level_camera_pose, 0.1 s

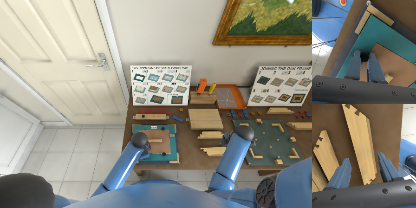R 400 800 242, 0 100 0, 3 0 -100, 60. L -72 814 214, 0 100 0, -34 0 94, 18. Base. Head 0 55. Camera 856, 0 82 57, 100 0 0
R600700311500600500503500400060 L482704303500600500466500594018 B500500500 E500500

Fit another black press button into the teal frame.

L482705303500600500466500594000 E499500
